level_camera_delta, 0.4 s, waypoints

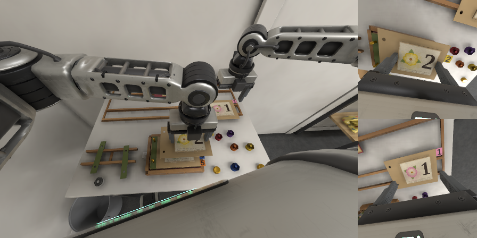R 189 345 340, 0 100 0, 100 0 6, 110. L 34 346 168, 0 100 0, 100 0 6, 97. Base. Head -17 55. Camera 1206, 0 82 57, 100 0 0

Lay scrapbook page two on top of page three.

R500500500500500500500 L486502491500500500489 B500500500
